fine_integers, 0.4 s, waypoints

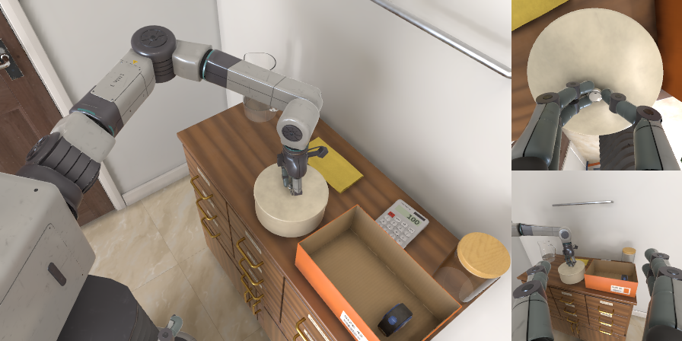R 422 -30 403, 48 87 -7, 88 -48 1, 126, tips 0 -75 146, 12 74 147, -12 74 147. L 471 476 105, 0 0 -100, 38 -93 0, 9, tips 0 14 144, 12 -12 146, -12 -13 146. Camera 503 -118 924, -13 60 -79, 98 19 -2
42216,-2962,40253,-16327,-9762,-15288,12610,0,-7488,14559,1152,7362,14675,-1151,7362,14675,47091,47632,10498,-30821,-6018,-30,935,0,1416,14430,1151,-1155,14567,-1152,-1303,14562

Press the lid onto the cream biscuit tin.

42249,-2895,40287,-16312,-9767,-15302,12610,0,-7487,14560,1152,7360,14675,-1151,7360,14675,47137,47615,10849,-30806,-6025,-36,1356,0,1693,14454,1151,-1428,14596,-1151,-1590,14591
